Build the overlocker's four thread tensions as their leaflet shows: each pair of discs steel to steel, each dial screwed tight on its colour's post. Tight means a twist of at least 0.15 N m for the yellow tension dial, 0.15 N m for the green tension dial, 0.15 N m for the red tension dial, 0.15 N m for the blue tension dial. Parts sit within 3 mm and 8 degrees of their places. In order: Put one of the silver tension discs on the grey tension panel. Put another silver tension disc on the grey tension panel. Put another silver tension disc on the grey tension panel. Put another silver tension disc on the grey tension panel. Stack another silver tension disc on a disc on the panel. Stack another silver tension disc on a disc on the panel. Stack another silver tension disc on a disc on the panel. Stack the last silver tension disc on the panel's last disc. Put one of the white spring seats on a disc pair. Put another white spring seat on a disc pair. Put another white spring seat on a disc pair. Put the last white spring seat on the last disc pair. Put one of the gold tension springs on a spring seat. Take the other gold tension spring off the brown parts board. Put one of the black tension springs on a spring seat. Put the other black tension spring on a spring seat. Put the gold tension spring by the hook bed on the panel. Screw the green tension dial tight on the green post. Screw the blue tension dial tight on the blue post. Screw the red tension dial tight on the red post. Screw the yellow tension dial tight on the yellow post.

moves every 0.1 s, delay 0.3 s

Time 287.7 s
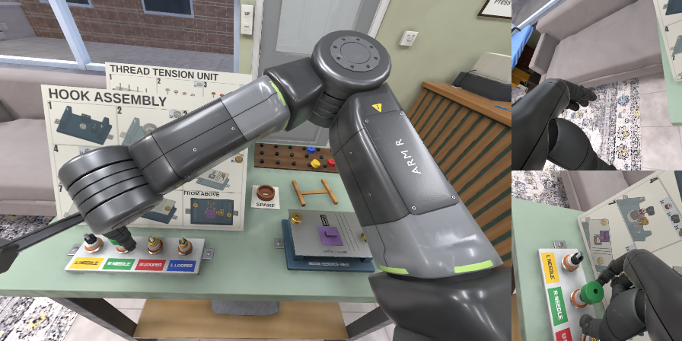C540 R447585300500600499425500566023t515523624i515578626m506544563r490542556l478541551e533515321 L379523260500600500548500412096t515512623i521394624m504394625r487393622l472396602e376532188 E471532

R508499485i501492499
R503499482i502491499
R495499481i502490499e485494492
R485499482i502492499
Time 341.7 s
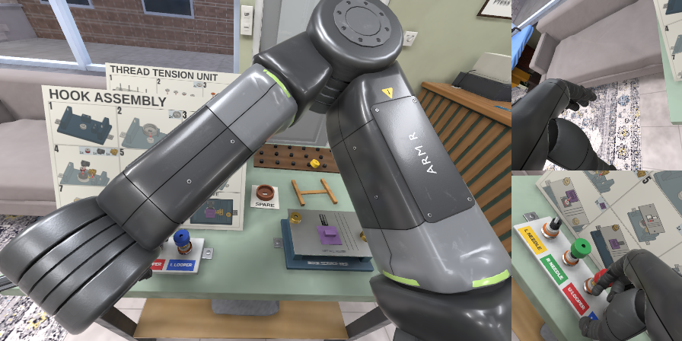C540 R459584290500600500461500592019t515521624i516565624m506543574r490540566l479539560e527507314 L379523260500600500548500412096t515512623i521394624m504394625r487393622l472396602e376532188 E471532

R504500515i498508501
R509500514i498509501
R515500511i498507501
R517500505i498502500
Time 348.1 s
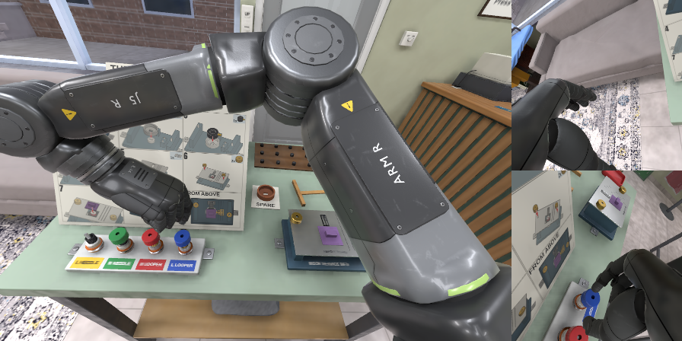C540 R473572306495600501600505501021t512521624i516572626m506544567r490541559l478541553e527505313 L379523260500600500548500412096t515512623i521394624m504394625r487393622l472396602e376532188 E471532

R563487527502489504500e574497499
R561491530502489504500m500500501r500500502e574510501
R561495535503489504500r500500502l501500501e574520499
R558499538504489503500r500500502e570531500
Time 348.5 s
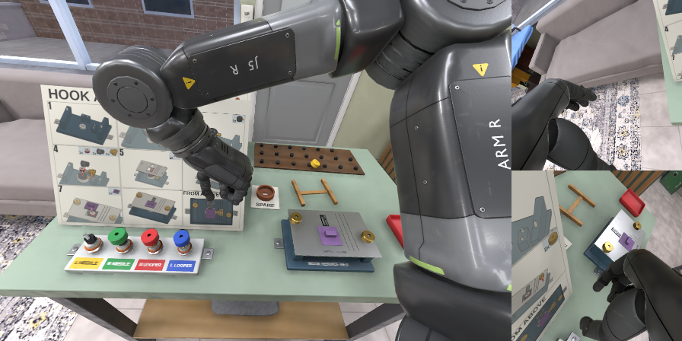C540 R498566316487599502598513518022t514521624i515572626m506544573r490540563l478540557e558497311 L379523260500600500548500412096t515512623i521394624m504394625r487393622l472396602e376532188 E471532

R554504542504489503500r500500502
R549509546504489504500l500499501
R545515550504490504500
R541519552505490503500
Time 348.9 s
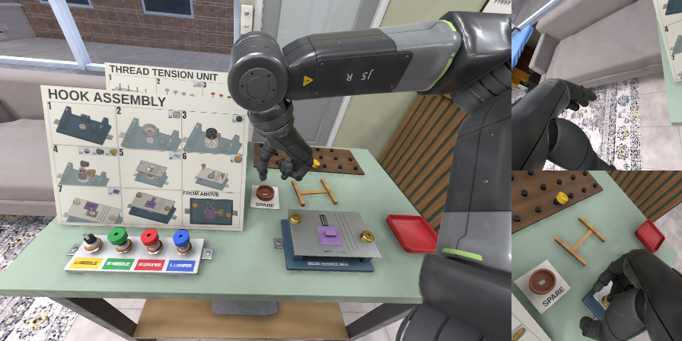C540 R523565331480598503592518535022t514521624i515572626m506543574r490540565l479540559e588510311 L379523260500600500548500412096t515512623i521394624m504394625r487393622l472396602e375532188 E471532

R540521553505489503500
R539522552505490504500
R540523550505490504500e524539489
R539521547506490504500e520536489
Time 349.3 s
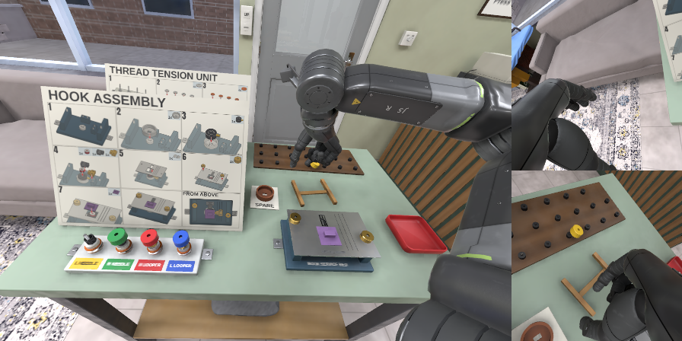C540 R539571349474596504585521548022t514521624i515572626m506543574r490540566l479539559e603524308 L379524260500600500548500412096t515512623i521394624m504394625r487393622l472396602e375532188 E471532

R536520541506490504500e516527488
R531517532506490503500
R522516522506491503500
R513514512506492503500
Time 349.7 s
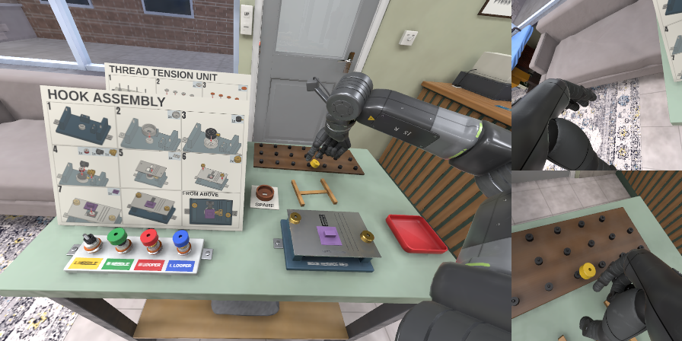C540 R555580370466594504575524562022t514521624i515572626m506543574r490540566l478539560e613540303 L379523260500600500548500412096t515512623i521394624m504394625r487393622l472396602e375532188 E471532

R506510505505494502500
hold
hold
R500499500
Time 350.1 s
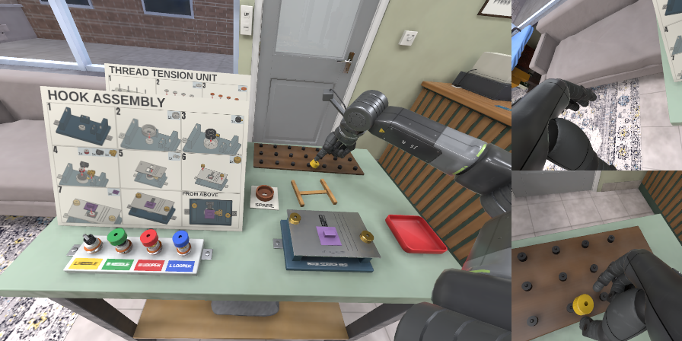C540 R564588380460592506563522575022t514521624i515572626m506543574r490540566l478539560e619548298 L379523260500600500548500412096t515512623i521394624m504394625r487393622l472396602e375532188 E471532

hold
R498502500
R495507500
R494511500
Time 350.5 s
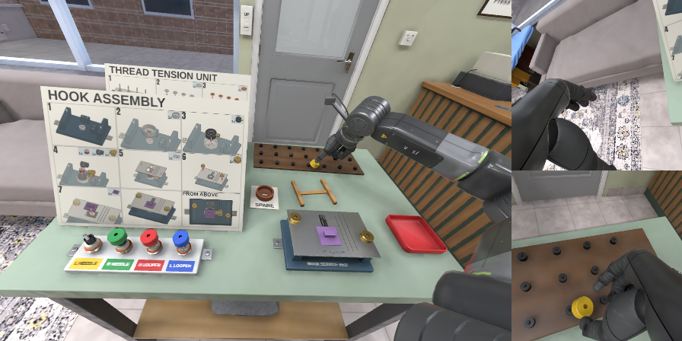C540 R564589381460591507562521576022t514521624i515572626m506543574r490540566l479539560e619548298 L379523260500600500548500412096t515512623i521394624m504394625r487393622l472396602e375532188 E471532

R495511500
R496508500
R497504500
R498502499
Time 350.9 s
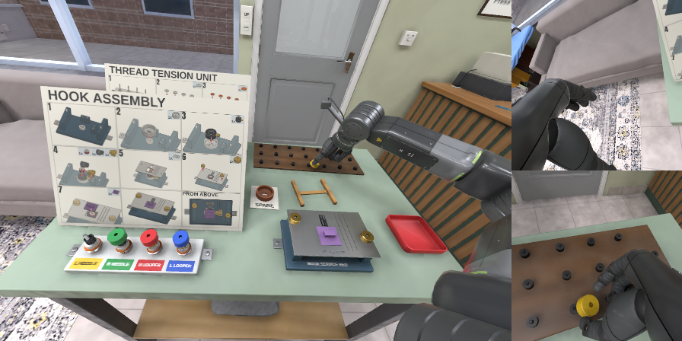C540 R562593381460591507562521576022t514521624i515572626m506543574r490540566l478539560e618548299 L379523260500600500548500412096t515512623i521394624m504394625r487393622l472396602e375532188 E471532

hold
hold
hold
hold
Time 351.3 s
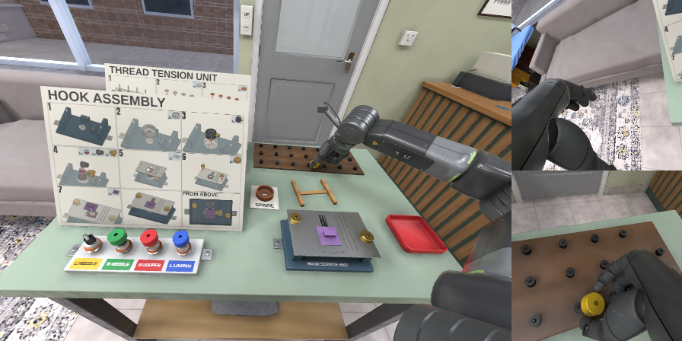C540 R561595381460591507562521576022t514521624i515572626m506543574r490540566l479539560e618548299 L379523260500600500548500412096t515512623i521394624m504394625r487393622l472396602e375532188 E471532

hold
R499499499
Ri500500499
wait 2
Ri500501500
Rt501502500i500499500
Rt501504500i500497500
hold
Rt500504500
Rt500503500i500497500
Rt500503500
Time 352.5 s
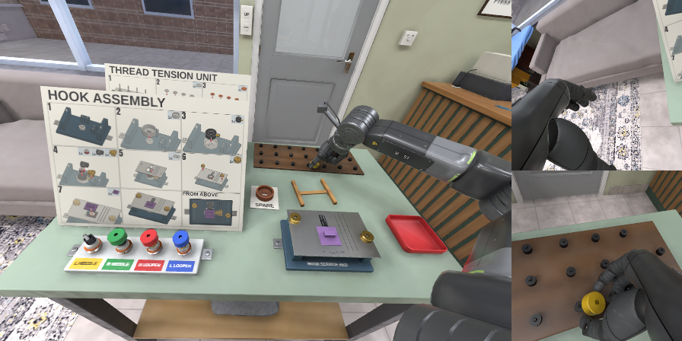C540 R561595381460591507562521576019t515523624i515571625m506544574r490540566l478539560e618548299 L379523260500600500548500412096t515512623i521394624m504394625r487393622l472396602e375532188 E471532

Rt500503500
Rt500503500i500497500
Rt499500500i500501500
Rt500504499i500496499m500500499r500500499l500500499
R500498499t500503499i500498499m500500497r500500497l501500497
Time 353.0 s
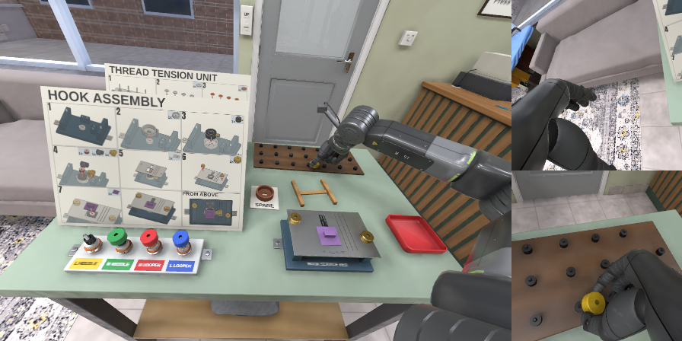C540 R561595381460591507562521576014t515527624i516569625m506544574r490540566l478539560e618548299 L379523260500600500548500412096t515512623i521394624m504394625r487393622l472396602e375532188 E471532

R500495499i500497500
R499489499m500500497r500500497
R496481497501496499500m500500497r500501498l500501498
R491474494503492497500r500501498
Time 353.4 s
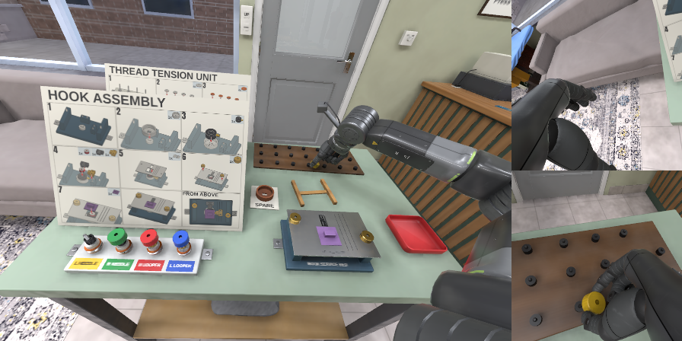C540 R561594381460591507562521576013t515528624i515568625m506544572r490540564l479539558e618548299 L379523260500600500548500412096t515512623i521394624m504394625r487393622l472396602e375532187 E471532

R483467487504490496500t500503499i500496499
R475462479504489496500
R468460472504489496500
R464459466503489496500t500505499i500496499m500500499r500501499l500500499
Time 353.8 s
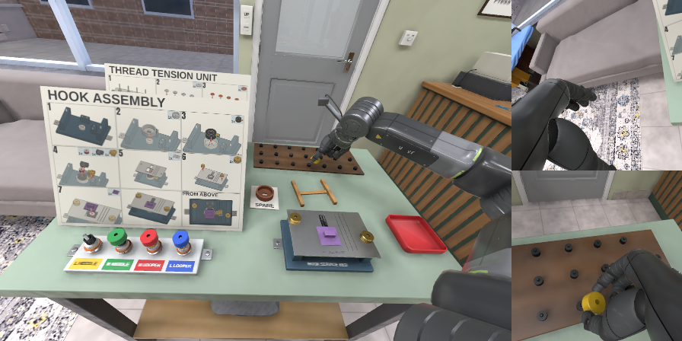C540 R559587380461592507558518580013t515528624i515568625m507544569r490541562l479540556e618547299 L379523260500600500548500412096t515512623i521394624m504394625r487393622l472396602e375532187 E471532

R463461462503488496500t500506499i501495499m500500498r500501498
R462463460503488496500t500507499i501494499m500500497l500501498
R461466458503488496500i501493499r500501497
R460468457502488496500t501507499m500501498l500501498e482470510
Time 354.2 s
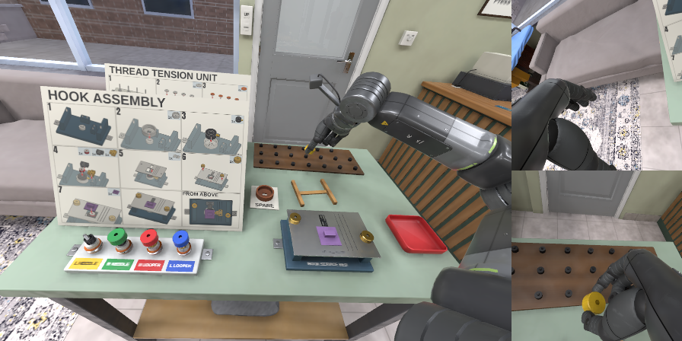C540 R547571369466594506545510589013t515528624i515568625m507544568r490541561l479540555e616543301 L379523260500600500548500412096t515512623i521394624m504394625r487393622l472396602e375532188 E471532

R460472455502488496500i501492498m500501498r499501497l500501498e480467509
R460475454502488496500t501508498i501492498m500501498e477466508
R458479453502488496500e472464508
R457483454502488496500e468463507
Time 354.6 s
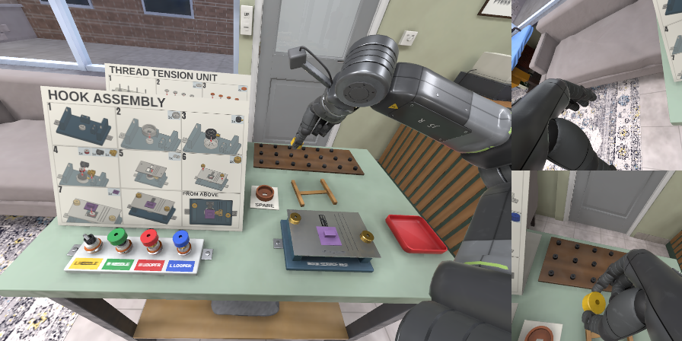C540 R528555349472596505527502596012t515529624i515567625m507544565r490543558l478541553e608530306 L379523260500600500548500412096t515512623i521394624m504394625r487393622l472396602e375532188 E471532

R455486454502488496500e463461506
R454491455501488497500e458462504
R452496456501487497500e453465503
R450501458501487497500e448469502
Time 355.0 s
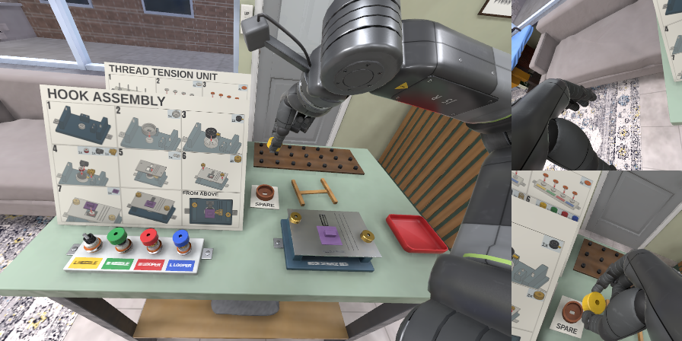C540 R510547329477597505510497599012t515529624i515567625m507545564r490543556l478542551e594513309 L379523260500600500548500412096t515512623i521394624m504394625r487393622l472396602e375532188 E471532

R448506462501488496500e442473501
R446510466501488497500e439479499
R445515471501488497500e439486499
R444519476500488497500e438493499
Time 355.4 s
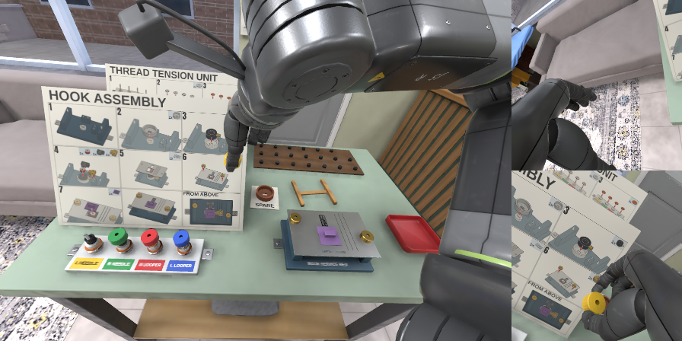C540 R492546313482598504494495600012t515528624i515567625m507545564r490543556l478542551e578502310 L379524260500600500548500412096t515512623i521394624m504394625r487393622l472396602e375532188 E471532

R444524482500487497500e439501499
R444527488501487497500
R444529494501488498500
R444531499500488498500
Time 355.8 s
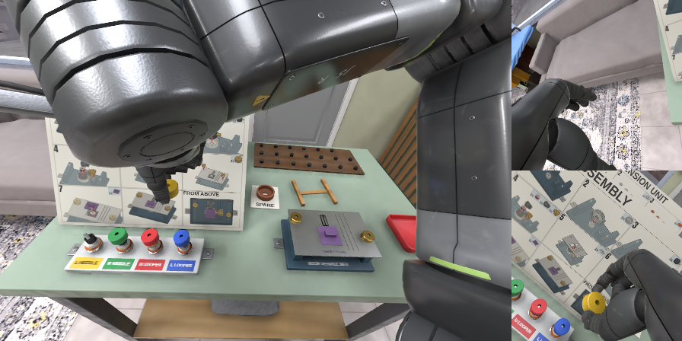C540 R465554299488599502473495596012t515528624i515567625m507545564r490543556l478542551e545495309 L379523260500600500548500412096t515512623i521394624m504394625r487393622l472396602e376532188 E471532

R450530504500488497500
R456528507500487497500
R465524508501487498500
R474520508501488498500
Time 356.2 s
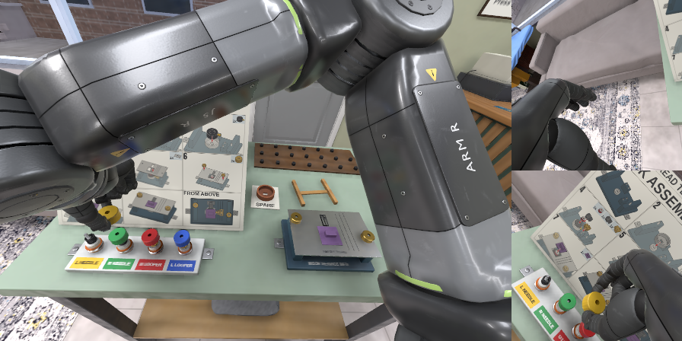C540 R444565297492600501458496591012t515528624i515567625m507545564r490543556l478542551e528501309 L379523260500600500548500412096t515512623i521394624m504394625r487393622l472396602e376532188 E471532

R485514506500489498500
R494510505500490499500
R499505503500494499500
R501500501500498500500
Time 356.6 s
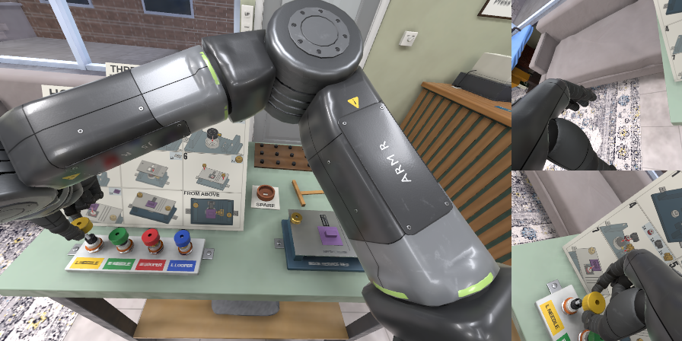C540 R428576299498600500442498581012t515528624i515567625m507545564r490543556l478542551e516510310 L379523260500600500548500412096t515512623i521394624m504394625r487393622l472396602e376532188 E471532

R501498500
hold
hold
hold
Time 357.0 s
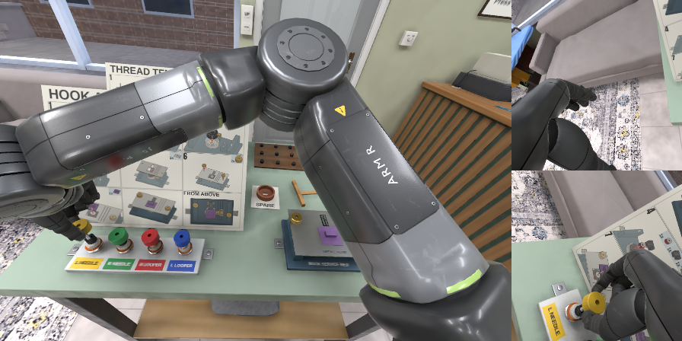C540 R426579300500600500434500575012t515528624i515567625m507545564r490543556l478542551e515513312 L379523260500600500548500412096t515512623i521394624m504394625r487393622l472396602e376532188 E471532

R502499500
R503499501
hold
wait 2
R501501497
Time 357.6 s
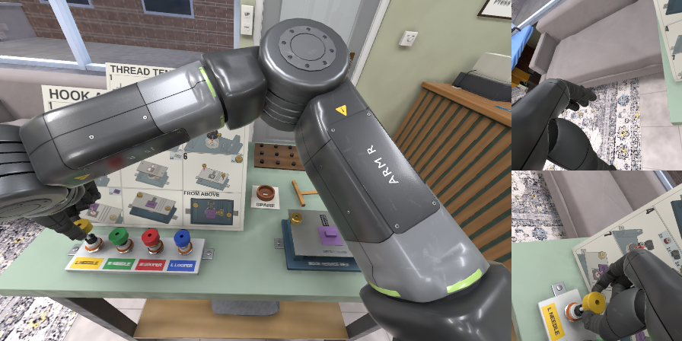C540 R427579300500600500434500576012t515528624i515567625m507545564r490543556l478542551e516513312 L379523260500600500548500412096t515512623i521394624m504394625r487393622l472396602e376532188 E471532

R502503496
R502504497
R501503499
R501502499
R502502500
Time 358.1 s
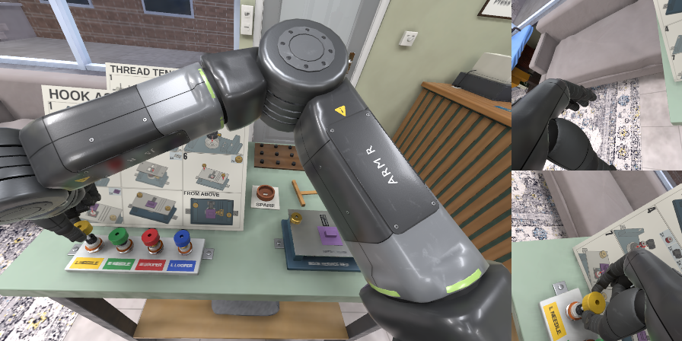C540 R427580300500600500434500576012t515528624i515567625m507545564r490543556l478542551e515514312 L379523260500600500548500412096t515512623i521394624m504394625r487393622l472396602e376532188 E471532

R502504499
R501506500
R501504500
hold
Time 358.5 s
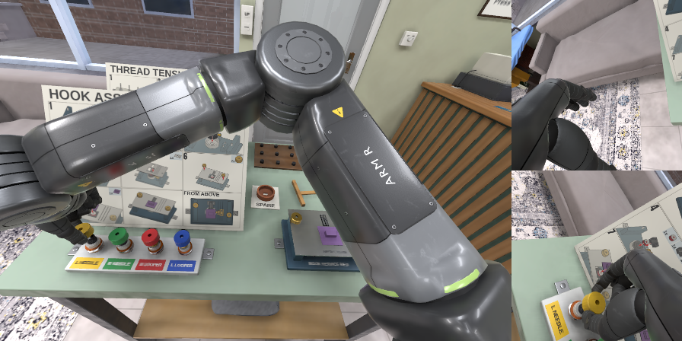C540 R427582299500600500434500576012t515528624i515567625m507545564r490543556l478542551e515514312 L379523260500600500548500412096t515512623i521394624m504394625r487393622l472396602e376532188 E471532

hold
Rt500504499i500496499
R502499499t500499500i500499500
R505500497i500501500e500497498
R509502496t500498500i500502500e503497500
R513502499t500497500i500501500e506497502
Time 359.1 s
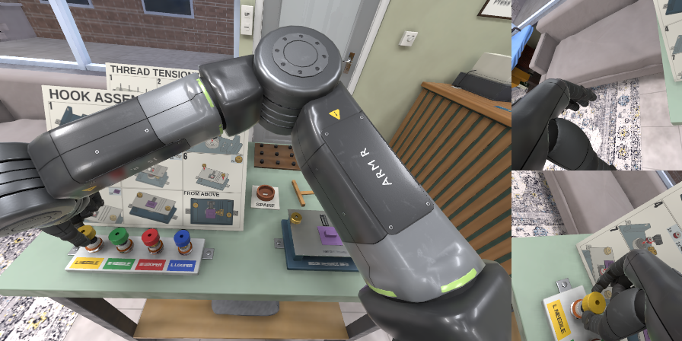C540 R427583300500600500434500576013t515528624i515567625m507545564r490543556l478542551e514515313 L379523260500600500548500412096t515512623i521394624m504394625r487393622l472396602e376532188 E471532

R516501501t500496500i500499499
R517500499i500498499
R516500494t500498500i501496499
R512499489i501494499
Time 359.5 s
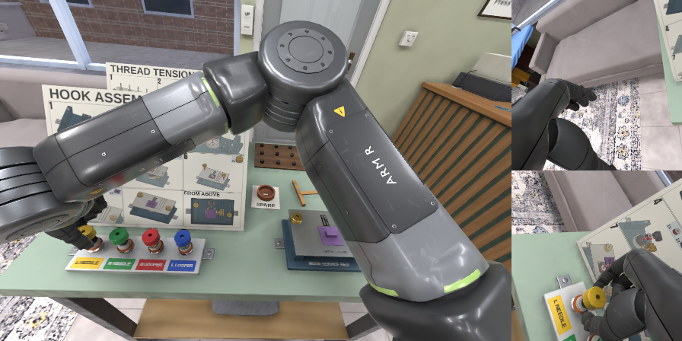C540 R430584299499600500434499575019t515526624i515575626m507545564r490543556l478542551e518513313 L379524260500600500548500412096t515512623i521394624m504394625r487393622l472396602e376532188 E471532

R509499485t500499500i502493499
R503499481i502492499
R497499481i502493500
R488499483
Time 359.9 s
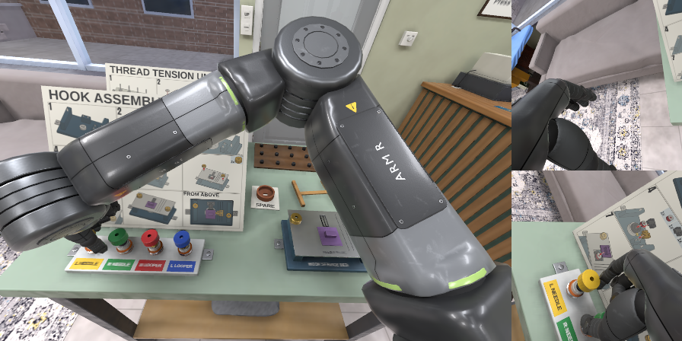C540 R435584297499600500435499576022t514523624i514576625m507545564r490543556l478542551e519512313 L379524260500600500548500412096t515512623i521394624m504394625r487393622l472396602e376532187 E471532

R483500492i502499501
R484501501i501502501
R488501508i500505501
R493500513i500506501
